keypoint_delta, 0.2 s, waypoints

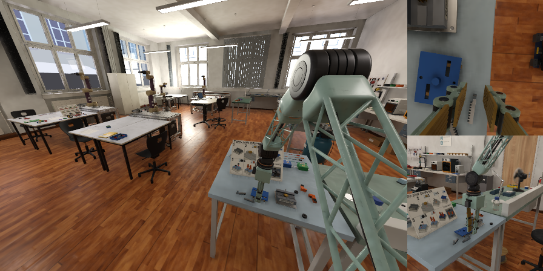R 355 698 665, 0 100 0, -45 0 -89, 34. Base. Camera 761, 0 38 93, 100 0 0

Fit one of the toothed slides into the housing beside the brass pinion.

R490492504 B500500500
